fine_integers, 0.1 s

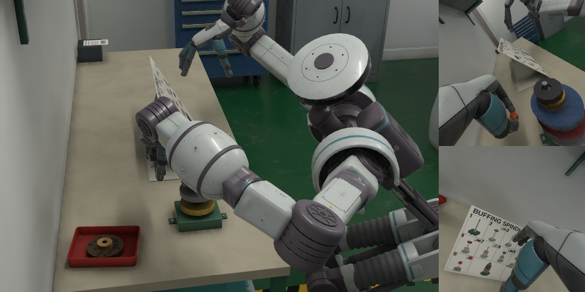R 591 -119 287, 0 0 -100, 100 0 0, 119, tips 21 -14 152, 30 130 154, 6 130 154. L 677 288 155, 3 -5 -100, -41 91 -6, 6, tips 21 -38 153, 24 -72 154, 9 -56 79. Camera 388 1635 961, 8 -88 -47, -100 -9 0
59052,-11902,28679,22212,22212,34,11900,2130,-1352,15193,2994,12961,15360,575,13012,15448,67652,28761,15518,-6603,30547,-878,574,2089,-3781,15275,2413,-7239,15447,889,-5551,7917

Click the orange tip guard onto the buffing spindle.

59021,-11899,28702,22207,22207,38,11900,2126,-1343,15195,2996,12954,15362,572,13005,15450,65290,28710,20517,-7158,30517,-763,0,2389,-5181,14975,2614,-6007,15047,888,-5551,7903
